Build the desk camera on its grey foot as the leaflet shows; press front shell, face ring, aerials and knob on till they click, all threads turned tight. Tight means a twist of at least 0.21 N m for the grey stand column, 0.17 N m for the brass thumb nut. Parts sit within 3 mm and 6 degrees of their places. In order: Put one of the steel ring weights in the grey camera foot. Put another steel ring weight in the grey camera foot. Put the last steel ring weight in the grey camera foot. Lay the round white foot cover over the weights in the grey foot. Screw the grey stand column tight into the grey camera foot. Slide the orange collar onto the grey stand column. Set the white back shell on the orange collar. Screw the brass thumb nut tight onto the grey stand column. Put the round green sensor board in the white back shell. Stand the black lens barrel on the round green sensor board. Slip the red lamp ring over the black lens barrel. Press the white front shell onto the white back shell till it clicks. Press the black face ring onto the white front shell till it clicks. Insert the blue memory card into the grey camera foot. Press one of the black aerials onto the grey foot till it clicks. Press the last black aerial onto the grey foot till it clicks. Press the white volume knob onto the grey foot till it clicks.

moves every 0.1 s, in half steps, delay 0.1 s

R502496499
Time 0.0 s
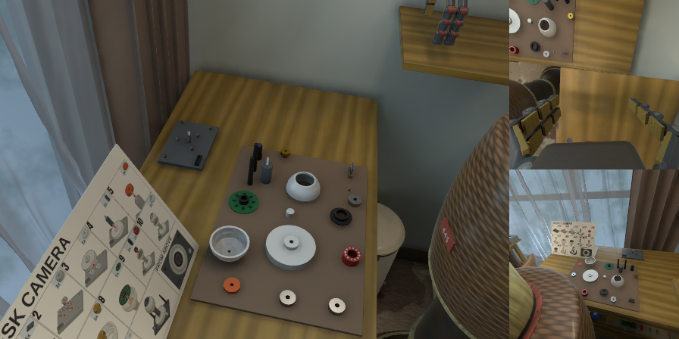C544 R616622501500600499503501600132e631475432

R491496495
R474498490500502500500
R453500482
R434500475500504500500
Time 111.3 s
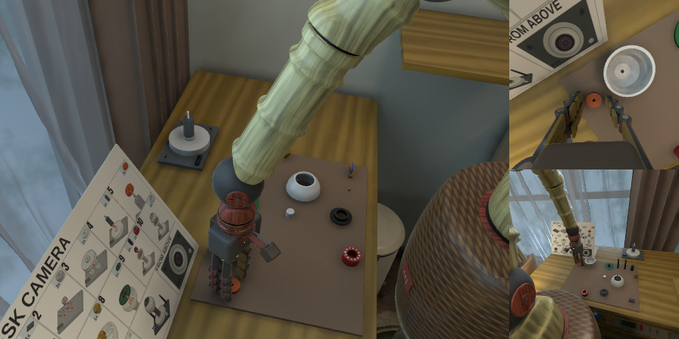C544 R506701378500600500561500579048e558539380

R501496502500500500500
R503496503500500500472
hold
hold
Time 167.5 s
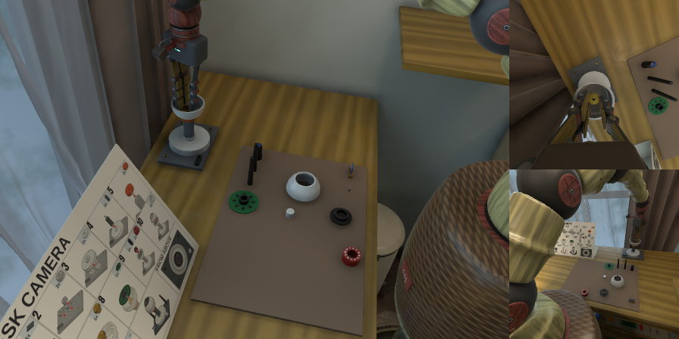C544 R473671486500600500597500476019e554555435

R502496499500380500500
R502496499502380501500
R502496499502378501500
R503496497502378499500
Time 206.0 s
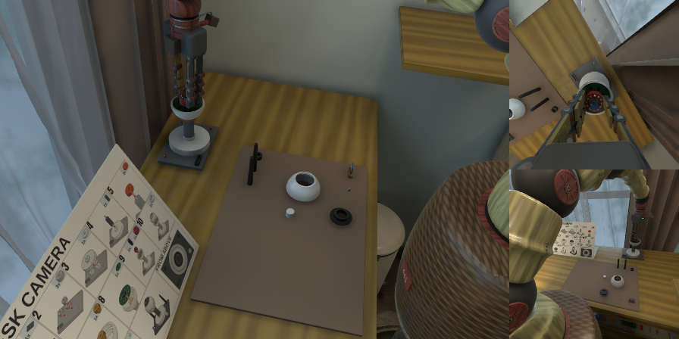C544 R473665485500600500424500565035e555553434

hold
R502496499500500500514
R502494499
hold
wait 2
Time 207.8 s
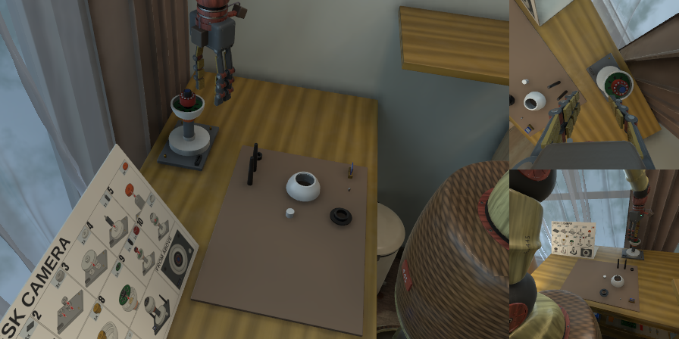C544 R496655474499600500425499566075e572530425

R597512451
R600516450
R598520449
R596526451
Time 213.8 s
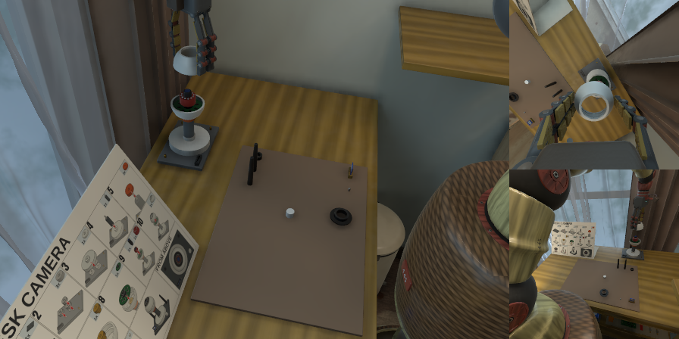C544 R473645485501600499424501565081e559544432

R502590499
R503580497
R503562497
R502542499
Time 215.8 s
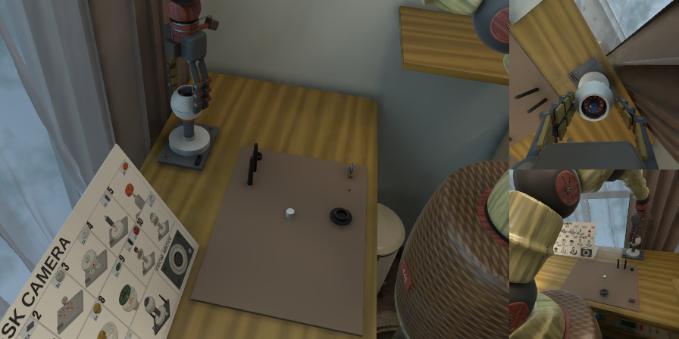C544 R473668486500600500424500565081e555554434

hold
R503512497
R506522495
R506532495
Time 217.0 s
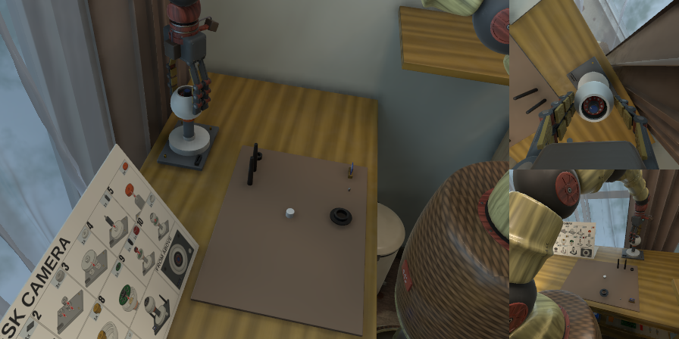C544 R473668486500600500424500565081e555554434

hold
hold
R502492499500500500514
R505494497
R505496497
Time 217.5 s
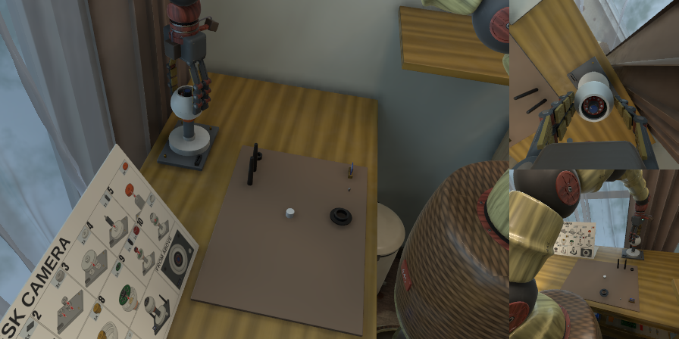C544 R473668486500600500424500565081e555554434

hold
hold
hold
hold
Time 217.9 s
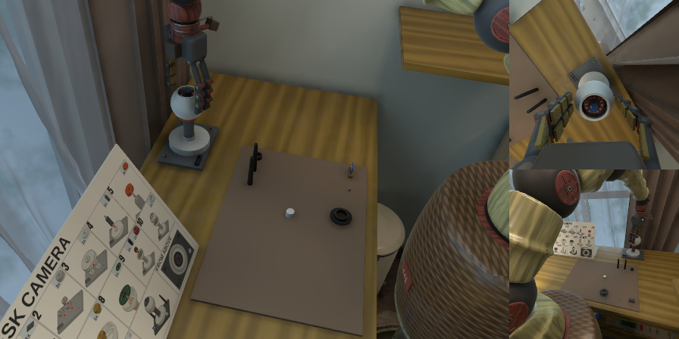C544 R473668486500600500424500565095e555554434

R501498498
hold
hold
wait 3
R503496497
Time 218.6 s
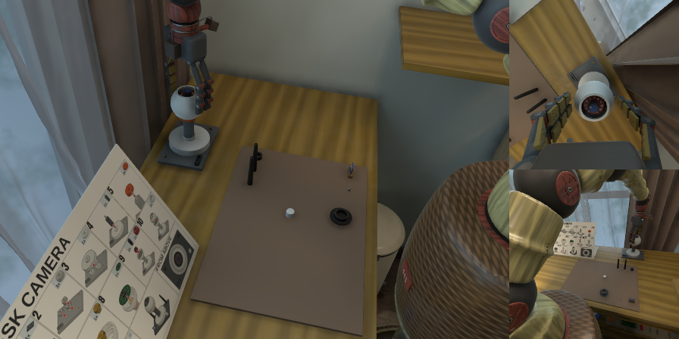C544 R473668486500600500424500565095e555554434

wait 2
R503476497
R505456497500500500460
R507436496500500500460
R517434490500500500460
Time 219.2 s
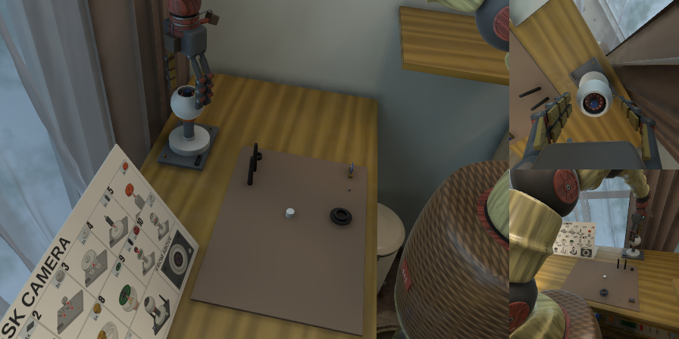C544 R474661485500600500424500565095e556550433

R541442474
R566456459
R584472447501500498460
R592482441501498498460
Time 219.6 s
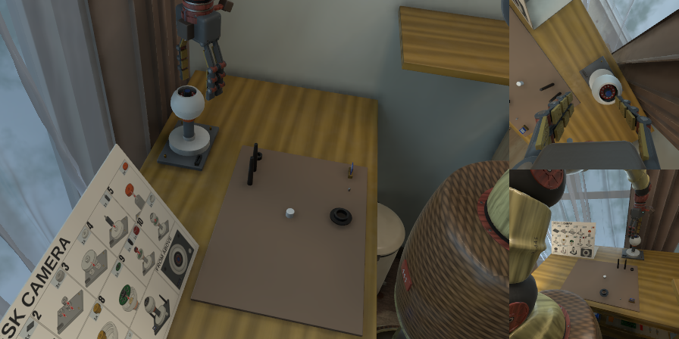C544 R488652477499600501424499565076e566535427

R597494439
R596498440
R596502440
R596506440
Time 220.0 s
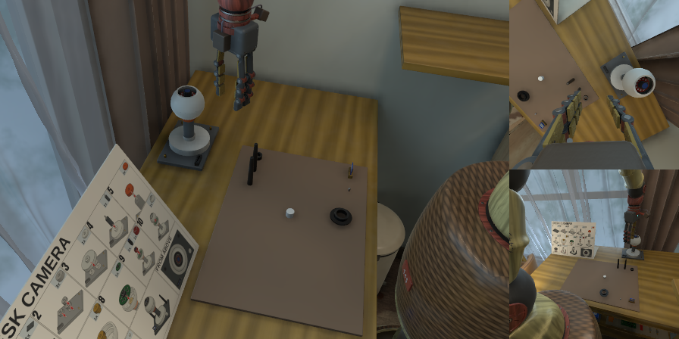C544 R508652464499600501424499565048e579522419

R596510440498498499500
R596514440
R596518440
R596522442
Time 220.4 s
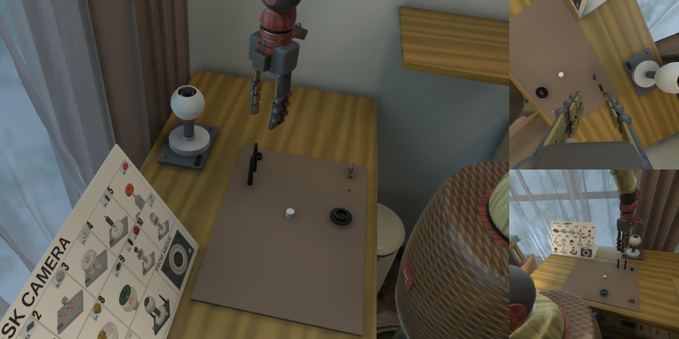C544 R525656453499600501423499564048e591514412

R594526442499498498500
R591530443
R591534443
R589538445
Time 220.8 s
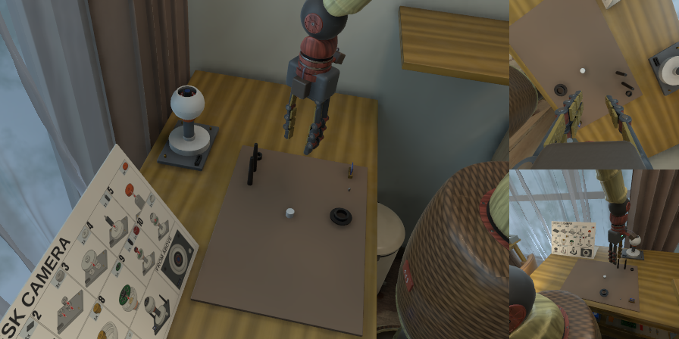C544 R544662442499600500422499563048e600511406

R586546446
R583556451
R575568455501498498500
R564576460
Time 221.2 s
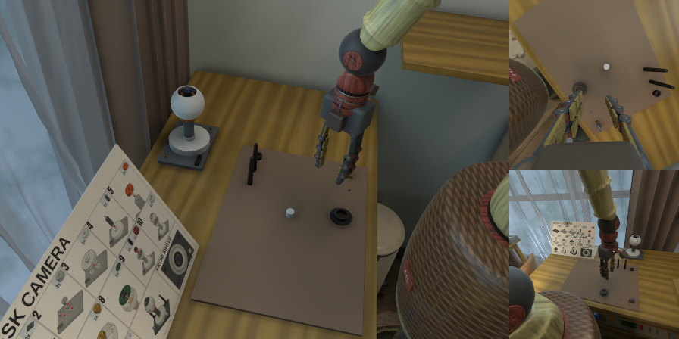C544 R561675431500600500422499563048e602513405

R546578472
R528574483
R515558492
R507538498
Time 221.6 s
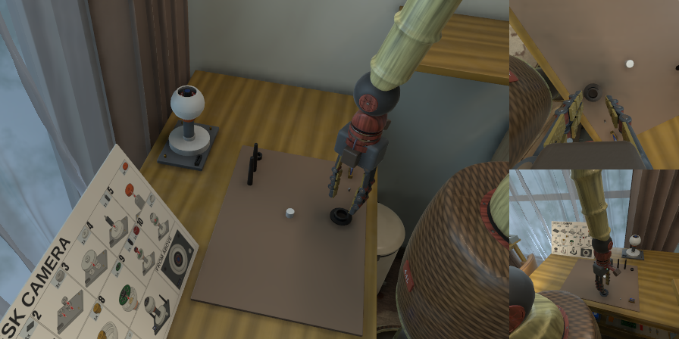C544 R568690427501600500422500562048e594521410

R502518499
R502504499
hold
hold
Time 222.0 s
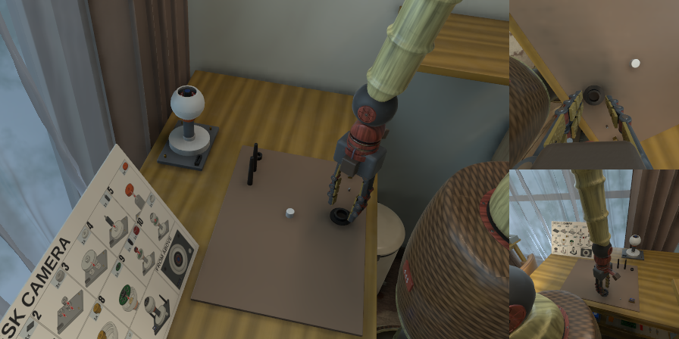C544 R568693427500600500422500562048e592523411

hold
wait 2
R500498500
hold
R502498501
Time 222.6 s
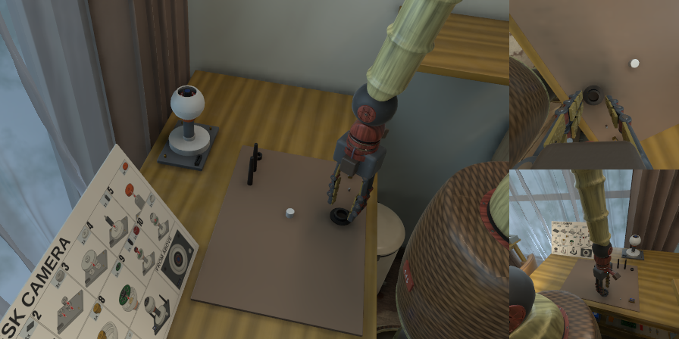C544 R568693427500600500422500562048e592523411

hold
hold
R502510499
R503520497
R503524497
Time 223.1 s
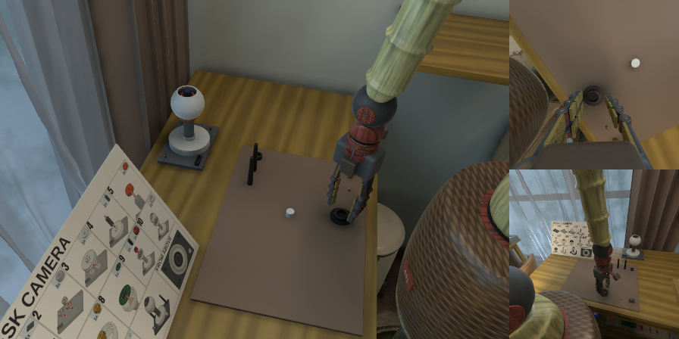C544 R568696427500600500422500562048e590525412

R502520499
R502510499
hold
hold
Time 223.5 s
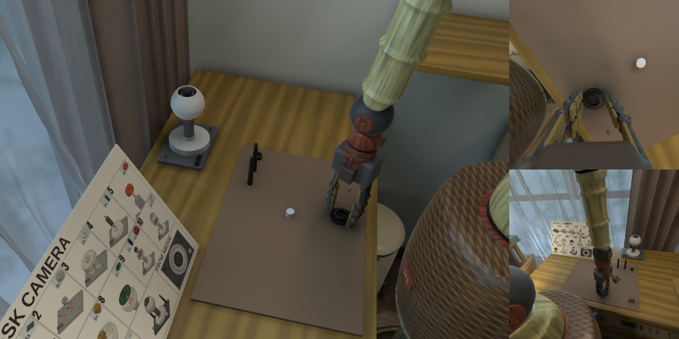C544 R568698427500600500422500562048e588528413

R502498499500498500472
hold
hold
hold
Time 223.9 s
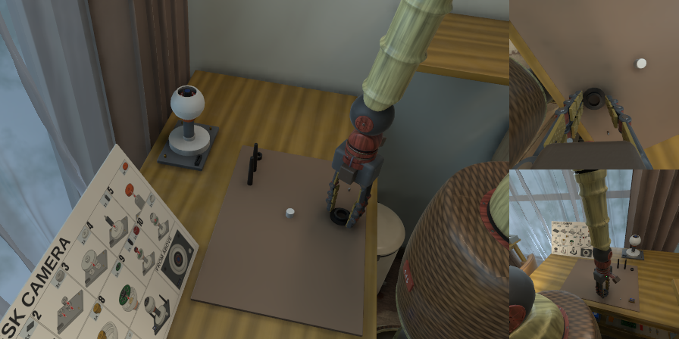C544 R568699427500600500421500562043e588528413

Re517504492
hold
hold
hold
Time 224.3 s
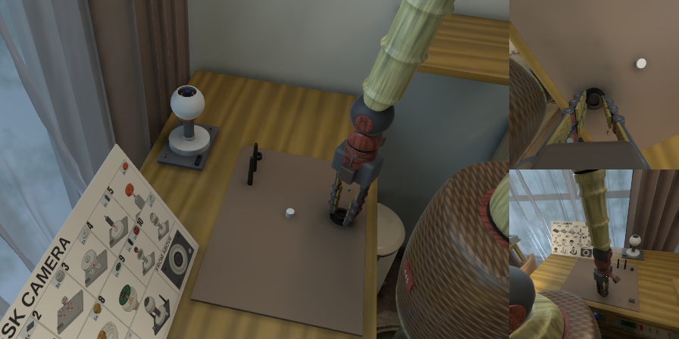C544 R568699427500600500421500562032e589528413

hold
hold
R501478498e516488488
R500456500e531472480
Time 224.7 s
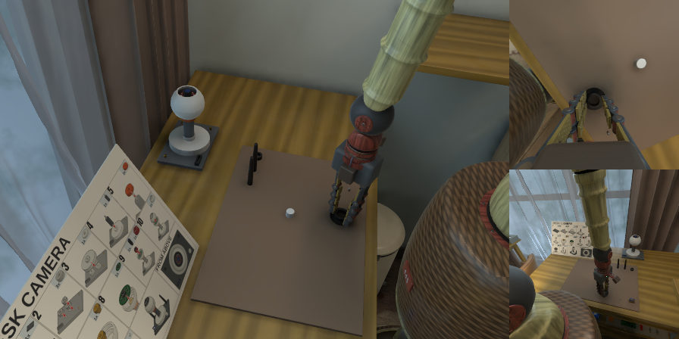C544 R567696427500600500421500562032e591527412

R495430503e546456470
R488416507500502500500
R472408517
R457406527
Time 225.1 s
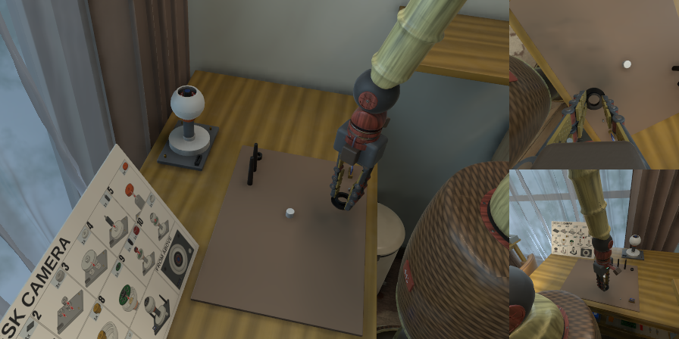C544 R564679429500600501422499562032e601517405

R442412535498500499500
R434420541498502499500
R426430545
R423438549
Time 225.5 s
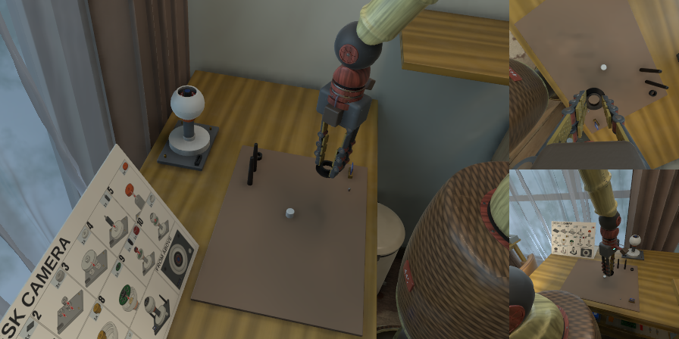C544 R551665437500600500422500563032e604511403

R418444551
R416448553
R414454552
R414460552499502502500
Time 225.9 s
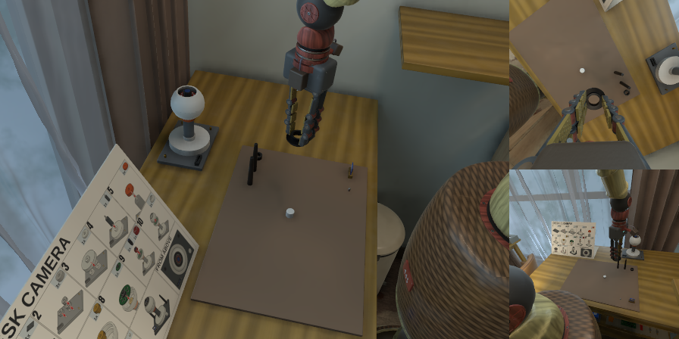C544 R531653450501600500423501563032e597512408

R414464554
R413468556501502502500
R412472553
R412474553
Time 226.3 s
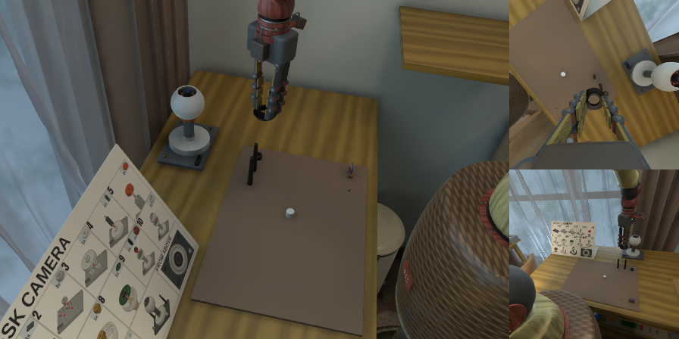C544 R515648460500600499423501564032e587517414

R410478553
R409482555502502501500
R409486555
R409492555
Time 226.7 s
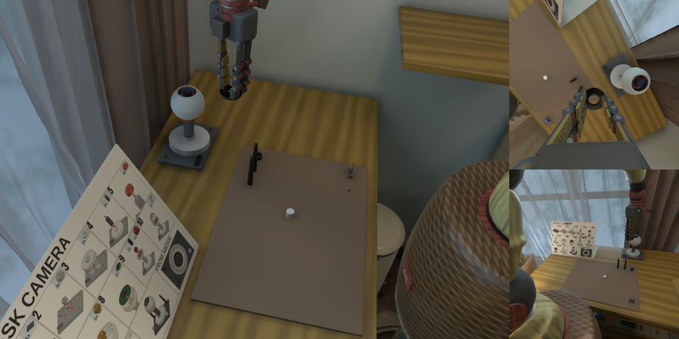C544 R493645474501600499424501565032e574527422

R412500553
R414508552
R427520543501502504500
R445530532
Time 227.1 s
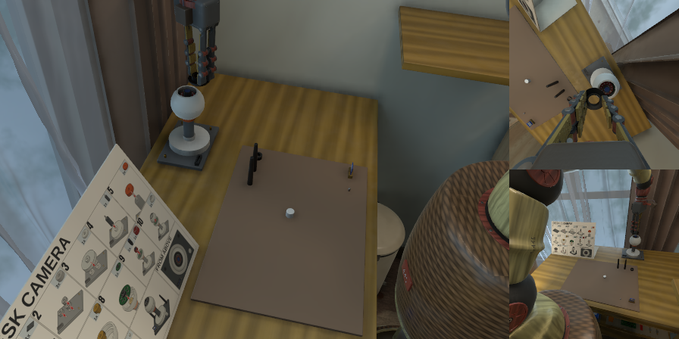C544 R477647484501600499424502565032e561543431

R472534517
R493530504
R505516497
R505500497502500501500
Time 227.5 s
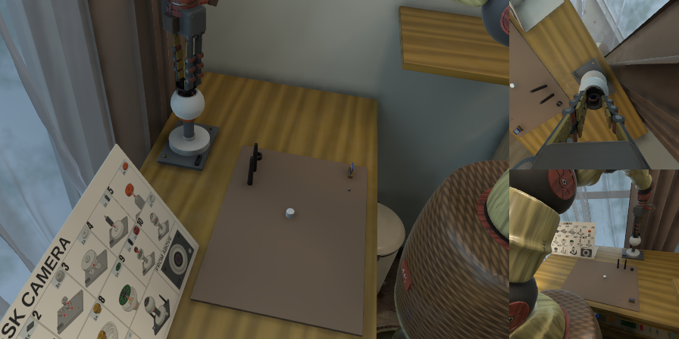C544 R473654486500600500425500566032e558549433

R503494497
hold
hold
hold
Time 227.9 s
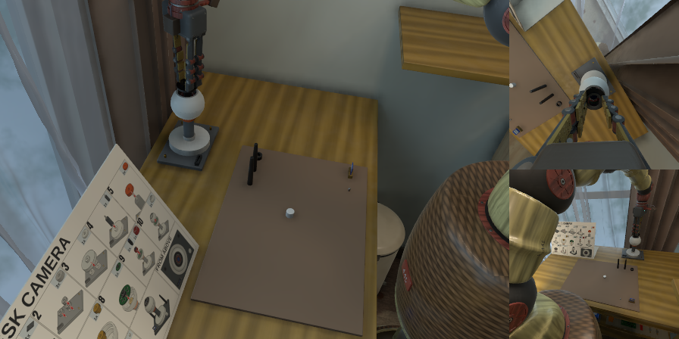C544 R473654486500600500425500566032e557549433

hold
R506494495
hold
hold
hold
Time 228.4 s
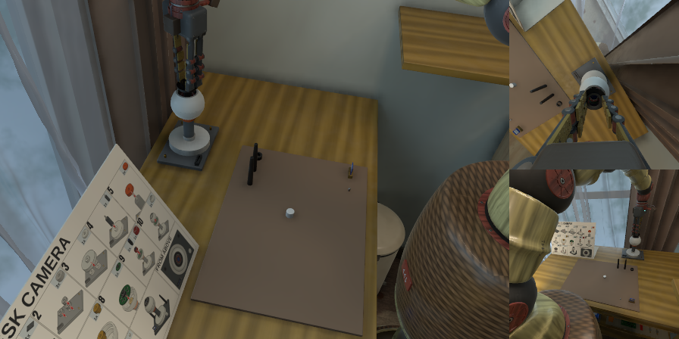C544 R473654486500600500425500566032e558548432

hold
R501498498
R502502499
R503504497
R503504497
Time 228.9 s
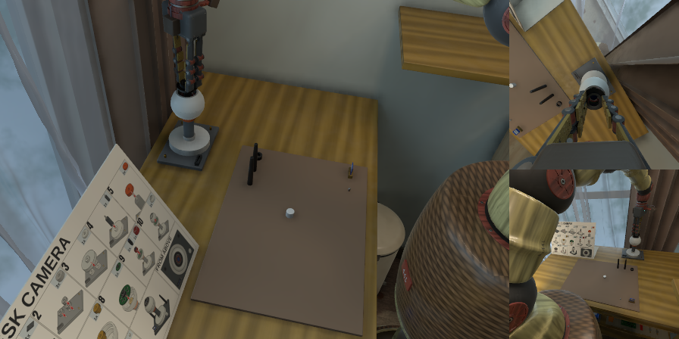C544 R473655486500600500425500566032e557549433

R503504497
R502506499
R502506499
R502506499
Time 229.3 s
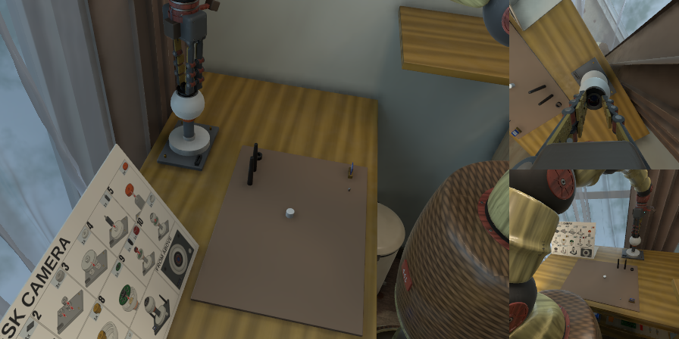C544 R473657486500600500425500566032e557550433

R503506497
R503506497
hold
hold
